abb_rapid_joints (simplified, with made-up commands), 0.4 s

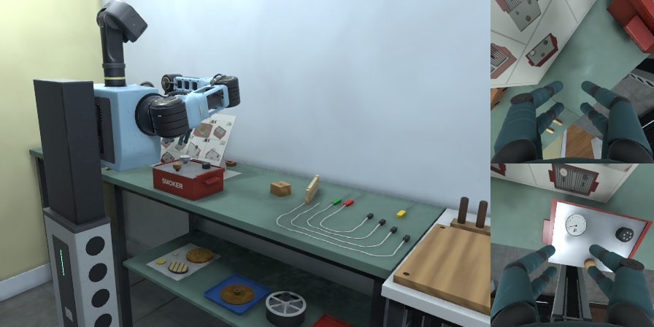R joints 101 -5 -88 85 -79 93 -15, 360 120 190, -1 -2 -100, 27 -96 2, 48, tips 18 -32 131, 19 32 131, -19 32 131, -19 -32 131. L joints 100 83 -95 120 -87 93 -102, 393 350 152, 0 0 -100, -75 -67 0, 25, tips 19 21 131, 19 -21 131, -19 -21 131, -19 21 131. Torso joints 708. Base. Camera -567 -1089 502, 71 65 -26, 67 -74 1
T_ROB_R: MoveAbsJ [100.6,-5.5,-88.1,85.0,-79.4,92.9,-14.6], v10, fine, tool0;
T_ROB_R: g_MoveTo 47.7;
T_ROB_R: Set_thumb [18.3,-31.8,130.8];
T_ROB_R: Set_index [18.6,32.1,130.7];
T_ROB_R: Set_middle [-18.6,32.2,130.8];
T_ROB_R: Set_ring [-18.6,-32.2,130.5];
T_ROB_L: MoveAbsJ [99.6,83.3,-95.0,119.7,-86.8,93.5,-101.7], v10, fine, tool0;
T_ROB_L: g_MoveTo 25.4;
T_ROB_L: Set_thumb [18.9,20.6,131.3];
T_ROB_L: Set_index [18.6,-21.0,131.4];
T_ROB_L: Set_middle [-18.6,-20.6,130.5];
T_ROB_L: Set_ring [-18.6,20.6,130.8];
Set_torso [708.0];
Set_base [0.0,0.0,0.0];

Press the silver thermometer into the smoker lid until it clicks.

T_ROB_R: MoveAbsJ [100.7,-5.5,-87.9,85.3,-79.0,93.1,-14.2], v10, fine, tool0;
T_ROB_R: g_MoveTo 47.9;
T_ROB_R: Set_thumb [18.9,-32.6,130.5];
T_ROB_R: Set_index [18.6,32.5,130.7];
T_ROB_R: Set_middle [-18.6,32.6,130.8];
T_ROB_R: Set_ring [-18.6,-32.5,130.6];
T_ROB_L: g_MoveTo 25.7;
T_ROB_L: Set_thumb [18.9,20.5,131.3];
T_ROB_L: Set_index [18.6,-20.9,131.5];
T_ROB_L: Set_middle [-18.6,-21.0,130.3];
T_ROB_L: Set_ring [-18.6,20.8,130.6];
Set_base [0.1,0.0,0.0];
